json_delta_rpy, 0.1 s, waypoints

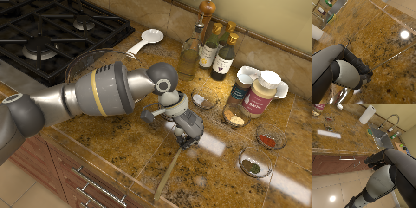R 361 57 1335, 0 0 -100, 100 0 0, 81, tips 13 -10 103, 18 89 104, 3 90 105, -11 90 102, -24 88 86. L 643 416 972, 0 0 -100, -77 63 0, 0, tips 13 -36 103, 19 -42 105, 3 -39 104, -10 -37 102, -23 -60 92. Camera 419 105 1522, 25 62 -74, 96 -24 13

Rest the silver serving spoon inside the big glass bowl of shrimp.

{"right": {"position": {"x": 0.1, "y": -0.1, "z": -0.2}}, "left": {"position": {"x": -4.9, "y": 7.3, "z": 53.8}, "rotation": {"roll": 0.0, "pitch": 0.2, "yaw": 0.3}, "thumb": {"thumb_x": 2.0, "thumb_y": -15.2, "thumb_z": -6.0}, "index": {"index_x": -2.9, "index_y": 13.2, "index_z": -6.0}, "middle": {"middle_x": 1.0, "middle_y": 4.0, "middle_z": -2.0}, "ring": {"ring_x": 0.3, "ring_y": 1.1, "ring_z": -0.6}, "little": {"little_x": 0.1, "little_y": -0.4, "little_z": 0.0}}}
